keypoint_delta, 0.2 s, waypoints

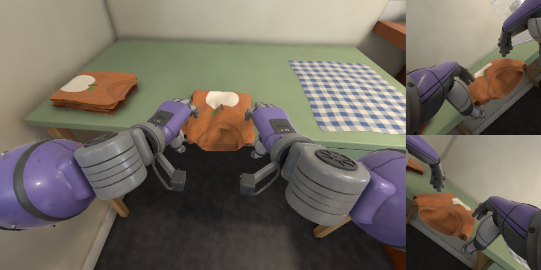R 117 308 299, -3 85 52, -5 -52 85, 73, tips 15 3 125, 21 91 126, 4 91 125, -13 92 122. L -37 308 314, 18 85 49, -29 52 -80, 73, tips 15 -3 124, 21 -91 125, 4 -91 125, -13 -92 122. Base. Head 6 46. Camera 1146, 0 72 70, 100 0 0

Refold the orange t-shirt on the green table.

R501542494498490548498442536t500495500i500505500m500505500r500505500 L497542495518489545514443535t500505500i500495500m500495500r501496500 B500500500 E499500
